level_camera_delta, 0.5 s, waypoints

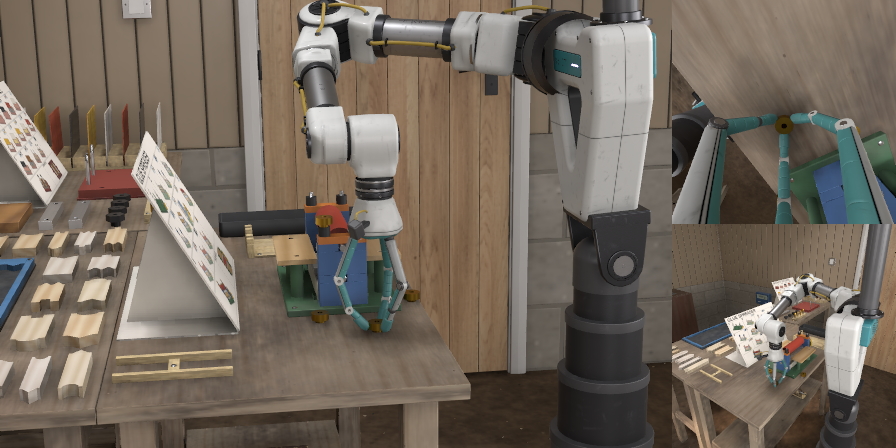R 51 573 1677, 0 100 0, -61 0 79, 23, tips 0 -18 199, 16 9 199, -16 9 199. Base. Camera 588, -1 24 97, 100 2 0

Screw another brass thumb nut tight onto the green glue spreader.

R499435501500455501485t500508498i489494497m511493496 B500500500
